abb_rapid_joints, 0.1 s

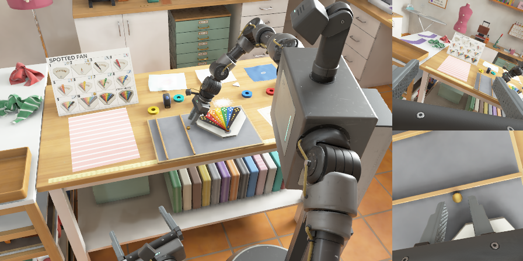R joints 44 78 -89 100 -19 -13 -98, 429 -511 62, 44 13 -89, 29 -96 0, 32. L joints 15 59 18 108 -60 31 -110, 509 377 474, 52 -85 -9, -85 -52 9, 110. Torso joints 908. Camera 372 832 1152, 2 -76 -65, -100 -3 1
T_ROB_R: MoveAbsJ [43.6,77.8,-88.9,99.7,-18.6,-13.3,-98.4], vmax, fine, tool0;
T_ROB_R: g_MoveTo 32.1;
T_ROB_L: MoveAbsJ [14.8,59.0,18.1,107.6,-59.8,30.6,-110.1], vmax, fine, tool0;
T_ROB_L: g_MoveTo 110.0;
Set_torso [908.4];

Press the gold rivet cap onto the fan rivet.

T_ROB_R: MoveAbsJ [42.7,76.8,-89.2,98.3,-17.3,-13.1,-98.8], vmax, fine, tool0;
T_ROB_L: MoveAbsJ [14.7,59.0,18.2,107.7,-59.8,30.7,-110.1], vmax, fine, tool0;
